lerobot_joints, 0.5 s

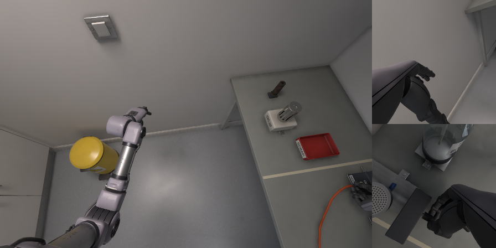R joints 12 48 59 52 -73 138, 428 -674 57, 68 20 -70, -66 -25 -71, 8, tips 14 35 124, 21 59 125, 5 57 125, -12 43 55, -28 40 51. L joints 2 5 98 4 -62 1, 493 299 44, 0 0 -100, -100 0 0, 96, tips 15 12 123, 26 -105 124, 5 -106 125, -16 -106 122, -40 -102 103. Torso joints 538. Base. Camera 216 15 827, 38 10 -92, 24 -97 0
{"right_j1.pos": 11.7, "right_j2.pos": 48.4, "right_j3.pos": 59.2, "right_j4.pos": 52.0, "right_j5.pos": -73.3, "right_j6.pos": 137.6, "right_grip.pos": 9, "right_thumb_x.pos": 13.7, "right_thumb_y.pos": 34.9, "right_thumb_z.pos": 123.8, "right_index_x.pos": 21.5, "right_index_y.pos": 59.0, "right_index_z.pos": 125.5, "right_middle_x.pos": 5.0, "right_middle_y.pos": 57.2, "right_middle_z.pos": 125.0, "right_ring_x.pos": -11.8, "right_ring_y.pos": 42.6, "right_ring_z.pos": 55.4, "right_little_x.pos": -27.7, "right_little_y.pos": 40.1, "right_little_z.pos": 50.6, "left_j1.pos": 1.5, "left_j2.pos": 4.6, "left_j3.pos": 97.8, "left_j4.pos": 4.2, "left_j5.pos": -62.3, "left_j6.pos": 0.7, "left_grip.pos": 100, "left_thumb_x.pos": 15.0, "left_thumb_y.pos": 12.0, "left_thumb_z.pos": 123.1, "left_index_x.pos": 25.9, "left_index_y.pos": -105.4, "left_index_z.pos": 124.4, "left_middle_x.pos": 5.0, "left_middle_y.pos": -106.2, "left_middle_z.pos": 125.3, "left_ring_x.pos": -16.1, "left_ring_y.pos": -106.3, "left_ring_z.pos": 121.7, "left_little_x.pos": -39.7, "left_little_y.pos": -102.0, "left_little_z.pos": 103.2, "t1.pos": 537.9, "forward.pos": 0.0, "left.pos": 0.0, "turn_left.pos": 0.0}

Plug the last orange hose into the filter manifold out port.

{"right_j1.pos": 11.4, "right_j2.pos": 51.7, "right_j3.pos": 54.3, "right_j4.pos": 65.4, "right_j5.pos": -63.0, "right_j6.pos": 129.0, "right_grip.pos": 0, "right_thumb_x.pos": 18.6, "right_thumb_y.pos": 63.7, "right_thumb_z.pos": 111.0, "right_index_x.pos": 20.5, "right_index_y.pos": 42.1, "right_index_z.pos": 118.5, "right_middle_x.pos": 5.0, "right_middle_y.pos": 44.0, "right_middle_z.pos": 118.5, "right_ring_x.pos": -11.6, "right_ring_y.pos": 42.2, "right_ring_z.pos": 55.6, "right_little_x.pos": -27.4, "right_little_y.pos": 39.8, "right_little_z.pos": 50.8, "left_j1.pos": 1.5, "left_j2.pos": 4.6, "left_j3.pos": 97.9, "left_j4.pos": 4.3, "left_j5.pos": -62.4, "left_j6.pos": 0.7, "left_grip.pos": 100, "left_thumb_x.pos": 15.0, "left_thumb_y.pos": 11.9, "left_thumb_z.pos": 123.1, "left_index_x.pos": 25.9, "left_index_y.pos": -105.4, "left_index_z.pos": 124.4, "left_middle_x.pos": 5.0, "left_middle_y.pos": -106.2, "left_middle_z.pos": 125.3, "left_ring_x.pos": -16.1, "left_ring_y.pos": -106.3, "left_ring_z.pos": 121.7, "left_little_x.pos": -39.7, "left_little_y.pos": -102.0, "left_little_z.pos": 103.2, "t1.pos": 538.1, "forward.pos": -0.2, "left.pos": 0.2, "turn_left.pos": 0.0}
